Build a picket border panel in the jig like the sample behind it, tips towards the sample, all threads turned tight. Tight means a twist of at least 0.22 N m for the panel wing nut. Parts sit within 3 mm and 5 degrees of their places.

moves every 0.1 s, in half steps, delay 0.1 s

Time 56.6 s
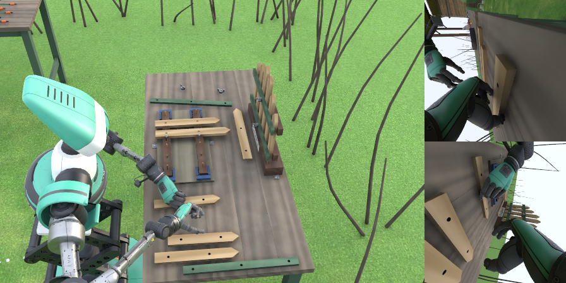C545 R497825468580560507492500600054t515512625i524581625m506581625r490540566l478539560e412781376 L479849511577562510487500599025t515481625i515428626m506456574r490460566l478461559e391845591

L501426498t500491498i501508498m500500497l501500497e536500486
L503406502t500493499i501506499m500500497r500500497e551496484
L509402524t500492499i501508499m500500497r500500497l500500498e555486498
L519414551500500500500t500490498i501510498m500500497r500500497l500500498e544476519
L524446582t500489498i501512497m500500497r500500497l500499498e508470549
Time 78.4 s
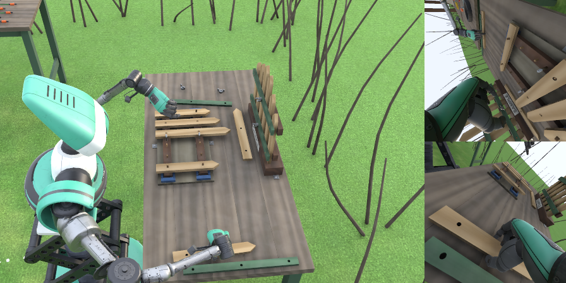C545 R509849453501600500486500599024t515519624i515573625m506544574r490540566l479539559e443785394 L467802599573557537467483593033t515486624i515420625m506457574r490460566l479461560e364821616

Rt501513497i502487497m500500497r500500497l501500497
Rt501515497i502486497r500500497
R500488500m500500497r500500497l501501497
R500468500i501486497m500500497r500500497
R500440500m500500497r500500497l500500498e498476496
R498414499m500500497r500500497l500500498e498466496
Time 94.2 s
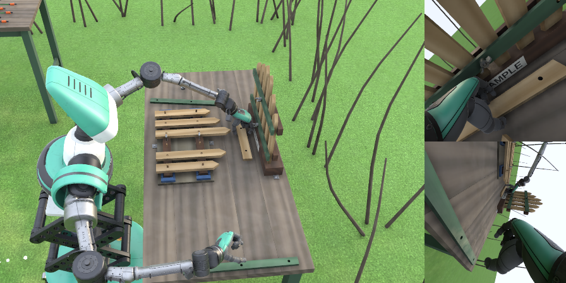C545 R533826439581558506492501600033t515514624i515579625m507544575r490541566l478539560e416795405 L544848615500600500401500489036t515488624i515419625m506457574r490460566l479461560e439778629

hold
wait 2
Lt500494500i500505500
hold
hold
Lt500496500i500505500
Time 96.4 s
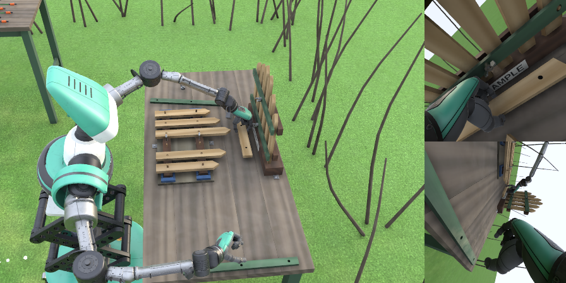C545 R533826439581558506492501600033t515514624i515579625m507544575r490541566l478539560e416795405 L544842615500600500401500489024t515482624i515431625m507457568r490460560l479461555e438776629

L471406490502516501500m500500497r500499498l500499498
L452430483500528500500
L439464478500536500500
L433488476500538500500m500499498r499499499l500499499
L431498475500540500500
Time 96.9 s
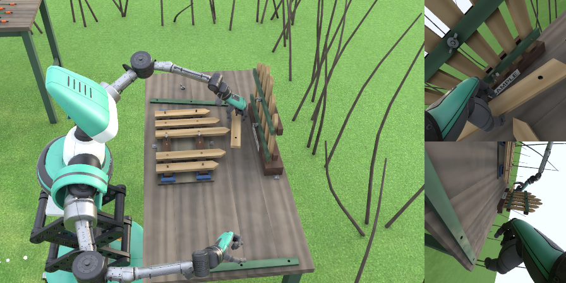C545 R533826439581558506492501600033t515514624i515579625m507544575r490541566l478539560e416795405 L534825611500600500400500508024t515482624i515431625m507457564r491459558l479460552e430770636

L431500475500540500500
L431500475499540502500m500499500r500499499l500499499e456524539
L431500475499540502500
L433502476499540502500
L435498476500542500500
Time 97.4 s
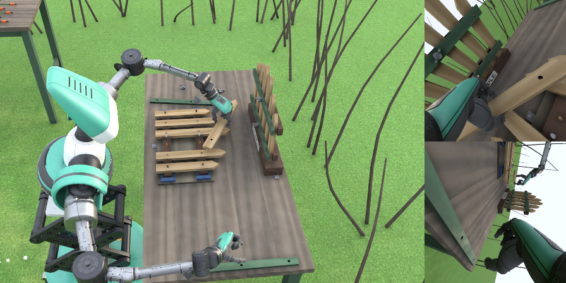C545 R533826439581559506492501600033t515514624i515579625m507544575r490541566l478539560e416796405 L517826605501600500409500541025t515482624i515431625m507455563r490458556l478458551e418773646

L440498476500542500500
L446500477499540502500
L451502478499540502500
L458500477499540502500
L459500478499540502500
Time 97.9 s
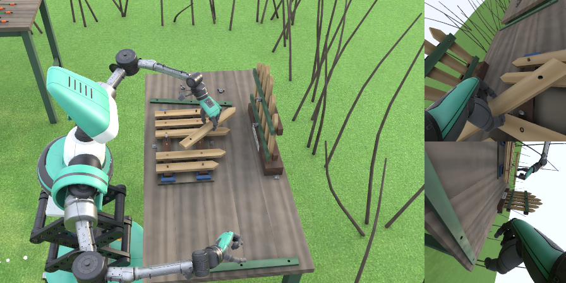C545 R533826439581558506492501600033t515514624i515579625m507544575r490541566l478539560e415796405 L503825599501600500429501570025t515482624i515431625m507455563r490458556l478458551e411777651

L464500479499540502500
L466500480499540502500e501496498
L467500478500538500500
L467500478500538500500
L467502478502540501500
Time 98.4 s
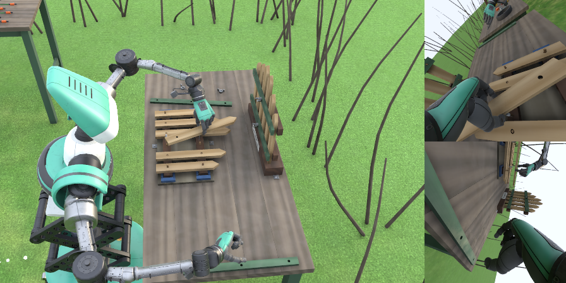C545 R533826439581558506492501600033t515514624i515579625m507544575r490541566l478539560e415796405 L494825593501600500456501590025t515482624i515431625m507455563r490458556l478458551e410777651

L468504479501540503500
L470510480499536502500
L474520482499532502500e510498494
L479530488500524500500e508496495
L490540494
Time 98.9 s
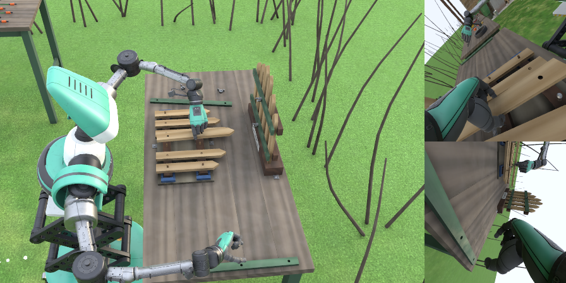C545 R533826439581558506492501600033t515514624i515579625m507544575r490541566l478539560e416796405 L487828589500600500486500599025t515482624i515431625m507455563r490458556l478458551e413778650

L497538498499504502500
L500522500
L500506500500500500500t502485498
hold
hold
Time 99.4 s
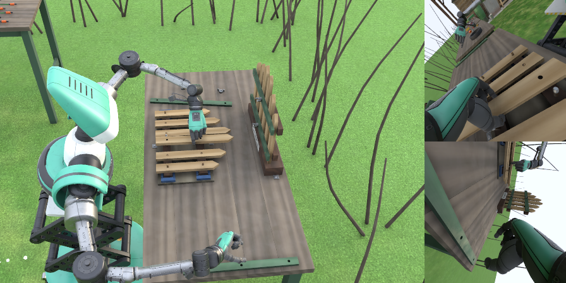C545 R533826439581558506492501600033t515514624i515579625m507544575r490541566l478539560e416796405 L486835588499600499489501599025t516483624i515431625m507455563r490458556l478458551e414779650

Ll501501502
hold
hold
Lr500499499l501501502
hold
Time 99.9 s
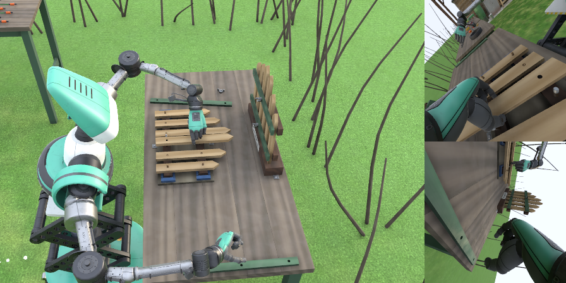C545 R533826439581558506492501600033t515514624i515579625m507544575r490541566l478539560e416796405 L486835588500600499489500599025t516483624i515431625m507455563r490457556l479459553e414778650

hold
hold
hold
hold
R500526500t500501500i500499500 L497504498501502498500
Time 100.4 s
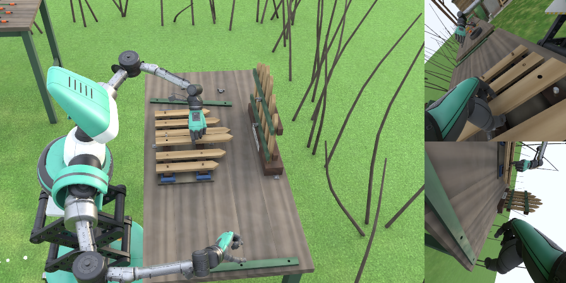C545 R533826439581558506492501600033t515514624i515579625m507544575r490541566l478539560e416796405 L486835588500600499489500599025t516483624i515431625m507455563r490457556l479460554e414778650

R502552501t500505500i501495500m500500499l500500499 L495510497
R502578501499498502500t500502500i500498500m499500500l501500500 L496516495501502498500
R503580499t500503500i500498500 L499518497
R500578500t500508499i500492499m500500498r500500499l500500499 L500520500e505494496
R500566500t500502500i500498500m501500500r500499500l500500499 L500518500e505492496
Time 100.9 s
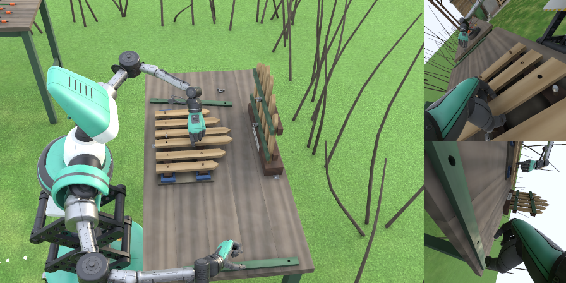C545 R533841439580559506491501600028t515517624i515576625m506544574r490541566l479539560e417798406 L486838587501600500490500600025t516483624i515431625m507455563r490457556l479460554e414779650

R500548500t500506499i500493499m500500499r500500499l500500499 L500512500e502490497
R499536502t500497500i500503500m500500501r500500501l500500501 Le504498498
R500518500
R500508500i500504501m500500501
Ri500503501
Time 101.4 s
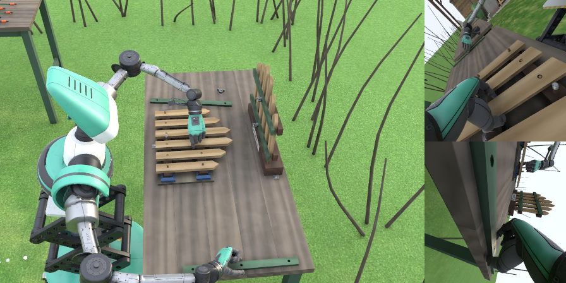C545 R533850439581559506491501600024t514520624i515573625m506544574r490540566l478539560e418801407 L486840587501600500490500600025t516483624i515431625m507455563r490457556l479460554e414778649

Rt501498501 L500502500
Ri500503501
hold
Rt502499500
Rt501506500i500494500 Lt501492499i501507498l500501501
Ri500493500 Lt500501500i500501500l500500501
Ri500492499 Li500499500l500499500
R500502500t501505500i501491499 Lt500502500i500499500l500499499
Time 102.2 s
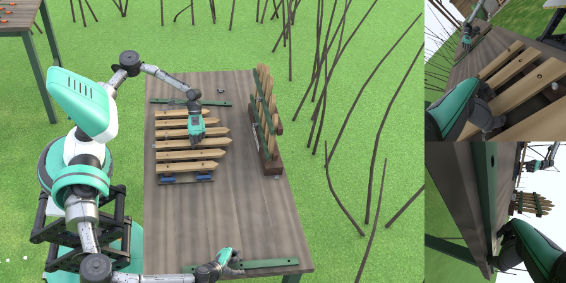C545 R533850439581559506491501600021t513522625i514572626m506543574r490540566l478539560e418801407 L486840588501600500490500600027t516484624i515430625m507455563r490457556l478460554e414778649

Rt501505500i501491500 Lt500502500i500498500
Rt502506500i501493500 Lt500502500i500497500
Rt502501500 Lt500504500i500492500m500501504r500500503l500500502
Rt501506499i501492498l500500499 Lt499502500m500501506r500502506l500500503
Rt502511497i502486496m500500497r500500497l501500497 Lt499500500m500500506r500504505
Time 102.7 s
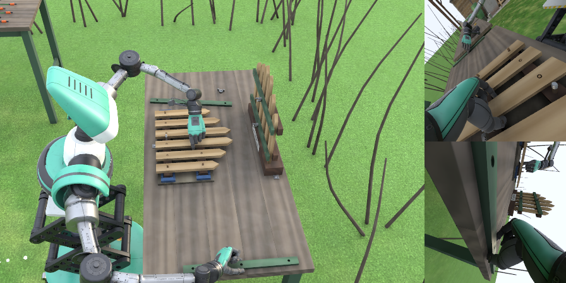C545 R533850439581559507491501600015t514525625i514567626m506543574r490540566l478539560e418801407 L486841588501600500490500600033t516487624i515423625m507456565r490457557l478459555e414778650

Rt502516496i503483495 Lm500500506r500501504
R501494498m500500497r500500497l501501497 L500486500m500501505r500499503l500500502
R499478497t502516496i503483495m500500497r500500497l501500497 L500466500t500499500m500501504r500499503
R499452497m500500497l500500498 L495438504502500497500
R498426499t501512497i501488496m500500497r500500497l500500498 L489416514504498489500r500500502l501501501
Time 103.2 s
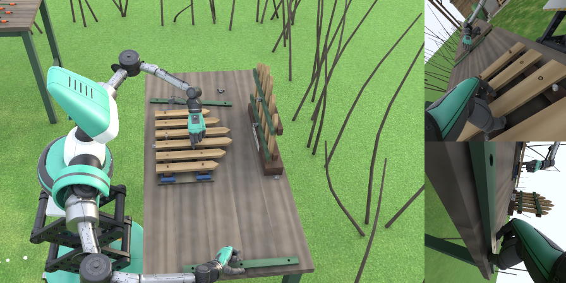C545 R533848439580559506491501600014t514526625i515565626m506544570r490540562l479540555e418800406 L486837588501600500490500600033t515487624i515421625m507457574r490458564l478460558e414777650

R497416501498500499500t501510498i501489497m500500497r500500497l500500498 L479414527509498477500r500501502l501501502
R497416501t501512497i501488497m500500497l500501498 L475432539512496468500r500501501l501501501
R497428501t501514497i502486497m500500497r500501497l500501498 L471452545514496464500r500501501
R500440500t501515496i502485496m500500497 L471462548515498463500
R500460500t501517496i503483495m500501498l500501499 L471466548517498464500
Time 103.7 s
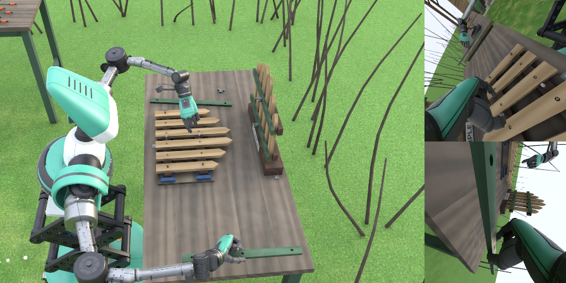C545 R533829439581559506491502600014t515526625i515566626m507544565r491541558l479540552e416797406 L481820596524597509487494599033t515486624i515421625m507457574r490460566l479461559e399777655

R500480500m500501498r499501499l500501499 L470468547517498464500
Rt501516496 L470468547517500464500
Rr499501499 L470468547517500464500
L471470548517500464500
L471470548517502464500
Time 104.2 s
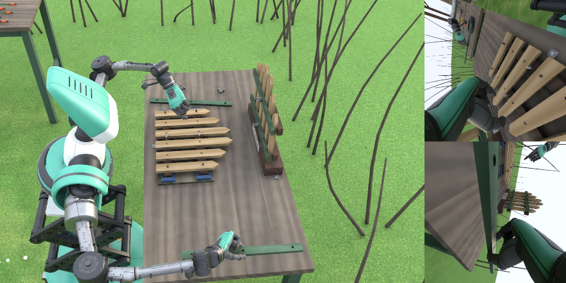C545 R533825439581559506491502600014t514526625i515565626m507545563r490542556l478542551e416796406 L475811608553582522483485597033t515486624i515421625m507457574r490460566l479461559e381791659

L472472546518502466500e442562489
L475474541516502470500e448554485
L479480536514502476500
L483484529512502479500
L489488519508500486500
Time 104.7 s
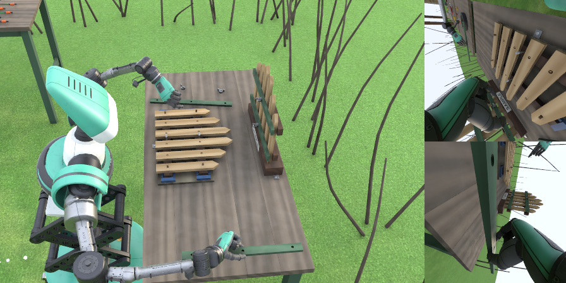C545 R533825439581559506491502600014t514526625i515565626m507545563r490542556l478542551e416796406 L470804619573561530480477595033t515486624i515421625m507457574r490460566l479461559e368807656

hold
L499498502
hold
hold
hold
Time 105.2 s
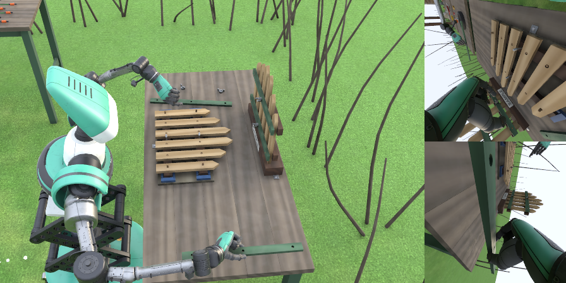C545 R533825439581559506491502600014t514526625i515565626m507545563r490542556l478542551e416796406 L469803621576557532479476595033t515486624i515421625m507457574r490460566l479461559e365811654

hold
hold
hold
B500502500
B499508500
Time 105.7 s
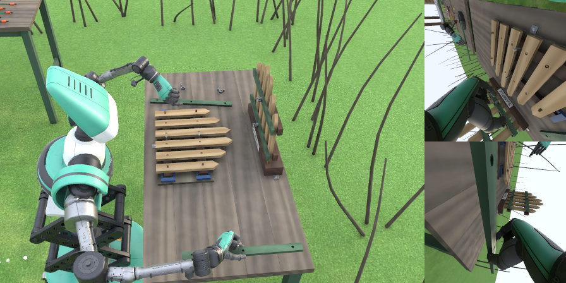C545 R533825439581559506491502600014t514526625i515565626m507545563r490542556l478542551e416796406 L469803621576557532479476595033t515486624i515421625m507457574r490460566l479461559e365811654

R500498500 B497517500
B496526500
B495535500
B494542500
B493549499
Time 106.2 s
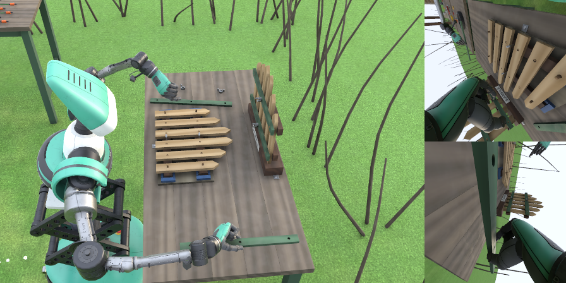C545 R530825449581559506491501600014t514526625i515565626m507545563r490542556l478542551e414796415 L466803632576557532478475595033t515486624i515421625m507457574r490460566l479461559e363811664

B492554499
B491558499
B491561500
B491562500
B491562500
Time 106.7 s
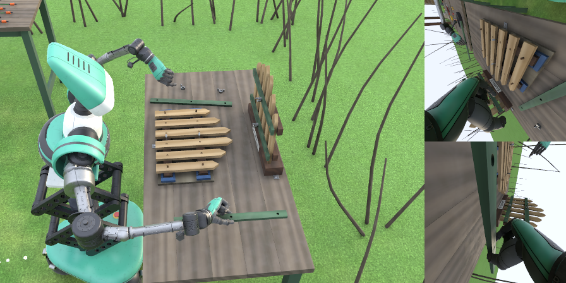C545 R523825477581559506492501600014t514526625i515565626m507545563r490542556l478542551e407796441 L460803659576557532479476595033t515486624i515421625m507457574r490460566l479461559e356811690

B491560500
B492558500
B492554499
B493548499
B494540500
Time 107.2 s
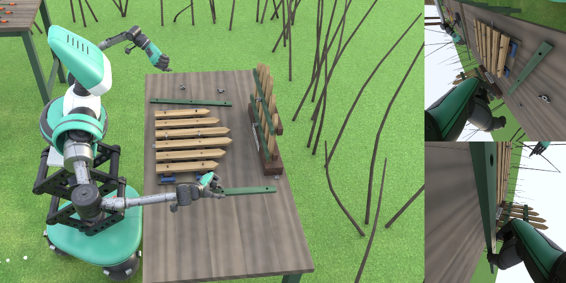C545 R516825505581559506492502600014t514526625i515565626m507545563r490542556l478542551e400796470 L453803688576557531479476595033t515486624i515421625m507457574r490460566l479461559e349811719

B495532500
B496524500
B498516500
hold
hold
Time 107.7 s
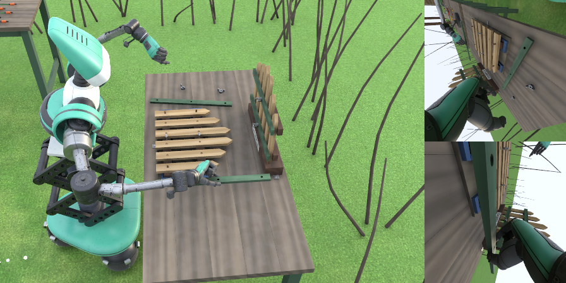C545 R512825518581559506492502600014t514526625i515565626m507545563r490542556l478542551e396796485 L449803701576557531479476595033t515486624i515421625m507457574r490460566l479461559e346811734

hold
hold
hold
hold
hold
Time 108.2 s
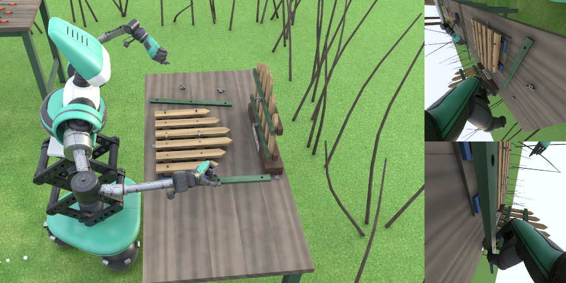C545 R513825518581559506492502600014t514526625i515565626m507545563r490542556l478542551e396796485 L449803700576557532479476595033t515486624i515421625m507457574r490460566l479461559e346811734

hold
R500500500
R502498513500506500500
R506500529500516500500
R510500550500526500500
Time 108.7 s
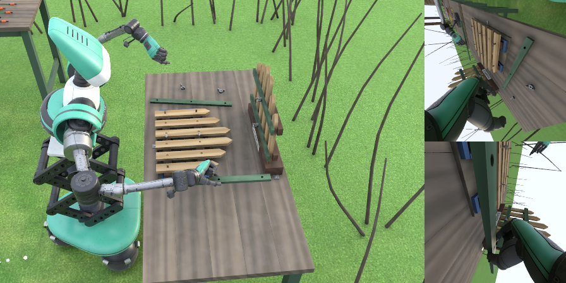C545 R513825519581559504494501600014t514526625i515565626m507545563r490542556l478542551e396796485 L450803700576557532479476595033t515486624i515421625m507457574r490460566l479461559e346811734

R512500563499532502500
R515500572500536500500
R517500577500540500500
R518498578500540500500
R518496578501540498500
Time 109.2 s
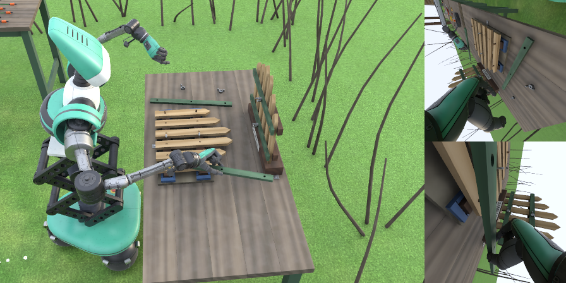C545 R517826535578559480523502597014t514526625i515565626m507545563r490542556l478542551e399797486 L450803700576557532479476595033t515486624i515421625m507457574r490460566l479461559e346811734

R518498576501542498500
R518498576501542498500
R516496575501542498500
R512498574501542498500
R500498574500542500500e576516564
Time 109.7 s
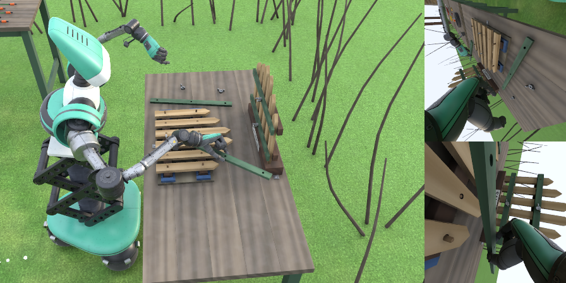C545 R521826554568559456554501584014t514526625i515565626m507545563r490542556l478542551e414801495 L450803700576557532479476595033t515486624i515421625m507457574r490460566l479461559e346811734

R488498572500542500500e571512568
R471498569498542499500e563510570
R459500569500540500500e558512574
R452500569500540500500e555510579
R450500568500540500500t502516496r500501500e553508587
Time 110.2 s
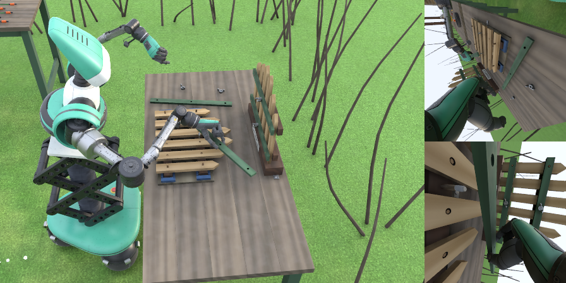C545 R515825571549559436579500561014t514526625i515565626m507545563r490542556l478542551e431805512 L450803700576557532479476595033t515486624i515421625m507457574r490460566l479461559e346811734

R450498568500540500500
R450500568500540500500
R451500566499540502500
R453502567499538502500e531478600
R458504563499532502500e529410585
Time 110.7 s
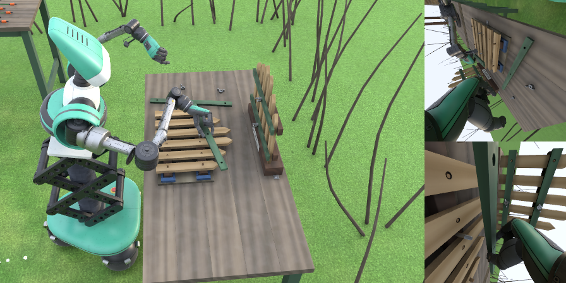C545 R502825588525559423595500531014t515526625i515565626m507545563r490543556l478542551e442807534 L450803700576557532479476595033t515486624i515421625m507457574r490460566l479461559e346811734

R464504548497528501500e518376571
R474508529497524501500e507404558
R481518521500518500500e501456545
R490522513502510501500i502484495e501488526
Rt501512497i501488496
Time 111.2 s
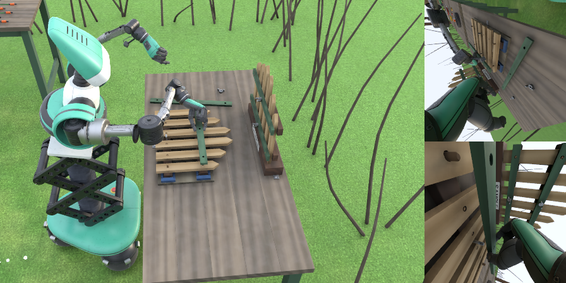C545 R494828597509558419599499511014t515526625i515565626m507545563r490543556l478542551e446788552 L449803700576557532479476595033t515486624i515421625m507457574r490460566l479461559e345811734

Ri501487496
Rt501508498i501492498
Rm500500501
Rr500500501l501499502
Rt500509498
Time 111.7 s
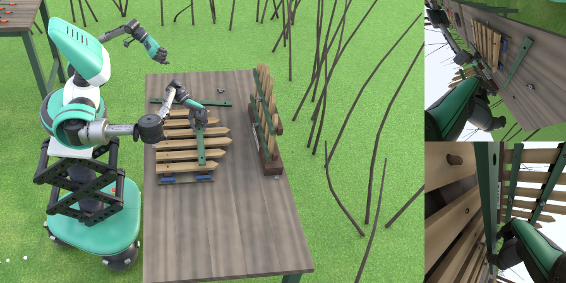C545 R494829598508558419600500510015t515525625i515565626m507545563r490543556l478542551e446787553 L449803700576557532479476595033t515486624i515421625m507457574r490460566l479461559e345811734

hold
Rl501499502
hold
hold
hold
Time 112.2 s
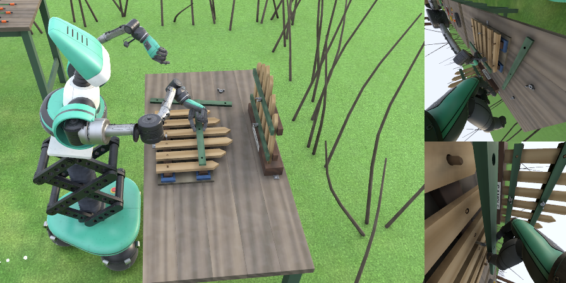C545 R494829598508559419600500510015t515525625i515566626m507545563r490543558l479540554e446787553 L450803700576557532479476595033t515486624i515421625m507457574r490460566l479461559e345811734

hold
hold
hold
R498506499499498502500
R498514499498496503500e500492500
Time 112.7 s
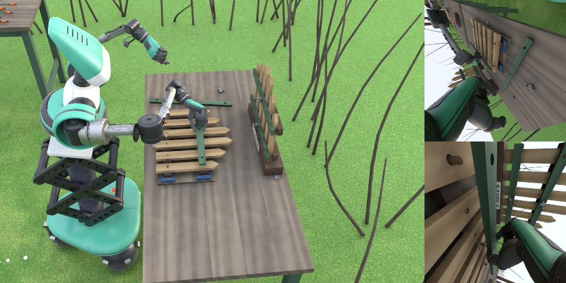C545 R494829598508559419600500510015t515525625i515566626m507545563r490543558l479540554e446787553 L450803700576557532479476595033t515486624i515421625m507457574r490460566l479461559e345811734

R498520499498496503500e499490502
R498520499e500492504
R499522502e500500504
R500524500
R500520500
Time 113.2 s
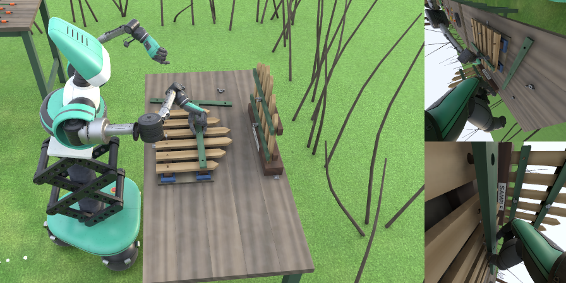C545 R494834598509558419599502512015t515525625i515566626m507545563r490543558l479540554e446786553 L449803700576557532479476595033t515486624i515421625m507457574r490460566l479461559e346811734

R500520500
R500514500
R500508500
hold
hold
hold
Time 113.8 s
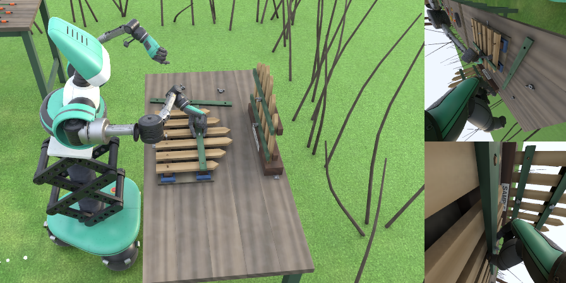C545 R494838598509558419599502512016t514525624i515566626m507545563r490543558l479539554e446788554 L449803700576557532479476595033t515486624i515421625m507457574r490460566l479461559e345811734

Rt501504499i501496499l500499501
Rt501500500i500500501l500500501
Rt500499500i500501500l500501500
Rt500498500i500501500l500501500
Rt500498500i500502499
Rt500497500i500503500
Rt500493500i500509500m500500502r500500502l501500501
Rt500496500i500507500m500500506r500501503l501499503
